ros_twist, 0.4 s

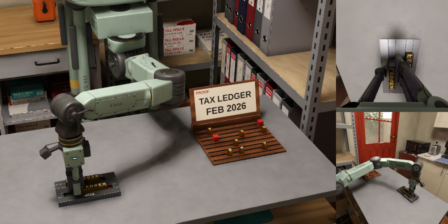R 725 -297 40, 4 0 -100, -100 6 -3, 16. Base. Camera 1943 -467 998, -81 29 -51, 34 94 0

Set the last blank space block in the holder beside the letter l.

twist: {linear: {x: 0.001, y: 0.001, z: 0.001}, angular: {x: 0.00, y: 0.00, z: 0.00}}
gripper: {position: 0.031}
cmd_vel: {linear: {x: 0.000, y: 0.000}, angular: {z: 0.000}}
